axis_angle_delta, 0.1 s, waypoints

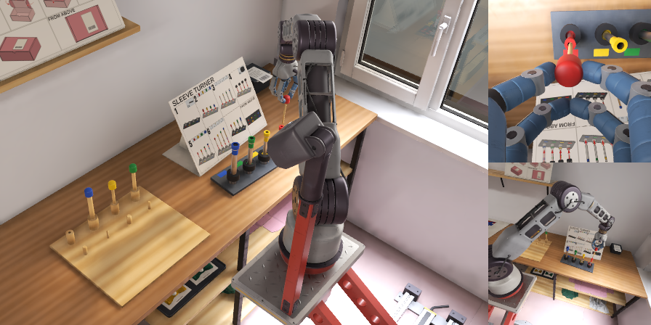R 712 -490 272, 0 -1 -100, 8 100 -1, 18, tips 18 -17 146, 18 17 146, -18 6 142, -18 -6 142. Base. Camera -217 962 1425, 45 -61 -65, -77 -64 6

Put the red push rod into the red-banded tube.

position: 0.5 0.0 -0.5; rotation: 0.17 0.98 -0.11 0.1; gripper: 0.3; thumb: 0.0 1.6 -0.7; index: 0.0 -2.4 -1.1; middle: 0.0 -0.9 -0.5; ring: 0.0 0.9 -0.5
base: 0.0 -0.1 0.0
